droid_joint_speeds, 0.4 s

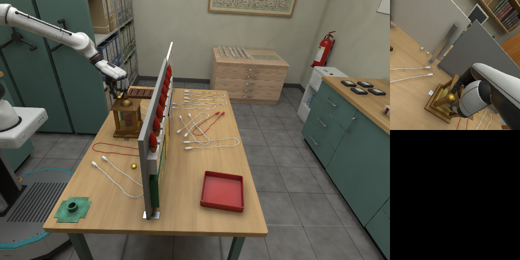R joints -15 6 109 -35 37 22, 645 113 192, 1 -9 -100, 100 -1 1, 8, tips 16 45 177, 26 86 178, 9 63 98, -14 59 88, -31 58 79. Torso joints 471. Base. Camera 994 -990 753, 5 82 -57, 100 -2 6

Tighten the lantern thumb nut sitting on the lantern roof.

[0.00, 0.00, 0.00, 0.00, 0.00, 0.00, 0.89, -0.007, -0.042, 0.007, -0.006, 0.042, 0.010, 0.000, 0.000, 0.000, 0.000, 0.000, 0.003, 0.000, 0.000, 0.000, 0.000, 0.000, 0.000, 0.000]
